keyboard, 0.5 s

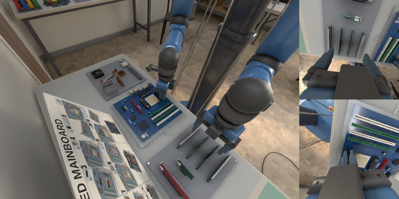R 80 518 434, 0 100 0, -42 0 -91, 7. L 211 429 179, 0 100 0, -62 0 78, 94. Base. Camera 556, 2 78 62, 100 -3 0

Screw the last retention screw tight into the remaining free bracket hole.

R> e54 x7
